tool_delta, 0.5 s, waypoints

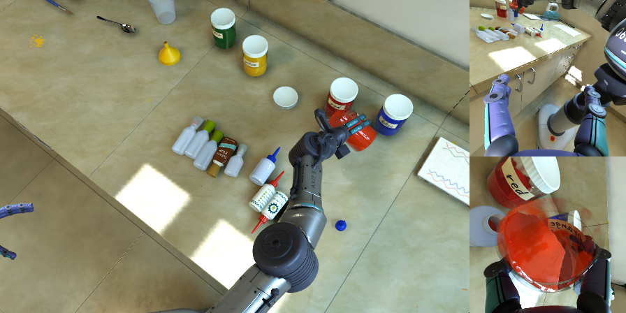R 227 759 409, 67 48 57, 54 -84 6, 49, tips 0 -29 94, 8 30 96, -8 33 97. L -445 717 177, 94 33 -7, 0 -20 -98, 83, tips 0 50 96, 8 -49 97, -8 -49 97. Camera 840, -4 91 41, 100 4 0

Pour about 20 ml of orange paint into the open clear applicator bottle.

R501497501507506514485t500541478i500461485m500461487 L500500500
